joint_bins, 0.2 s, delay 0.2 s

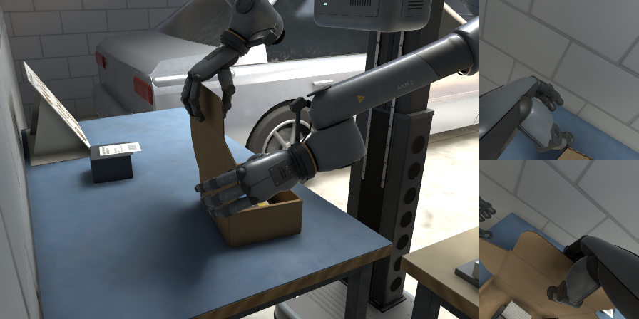R joints 90 25 -101 96 51 -73 114, 579 79 1067, 0 0 -100, 98 -20 0, 32, tips 17 23 123, 26 71 125, 6 71 124, -15 71 121. L joints 31 62 -54 86 144 8 0, 670 259 996, 47 -77 -44, -86 -51 -2, 51, tips 17 -13 123, 27 -81 125, 6 -81 124, -16 -81 121. Torso joints 829. Base. Camera 976 830 1306, -49 -79 -38, -85 53 -1

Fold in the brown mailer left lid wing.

128 128 128 127 128 129 127 86 128 128 128 128 128 128 128 128 128 128 128 128 128 127 128 127 128 127 128 139 128 128 128 128 128 128 128 128 128 128 128 128 128 128 128 128
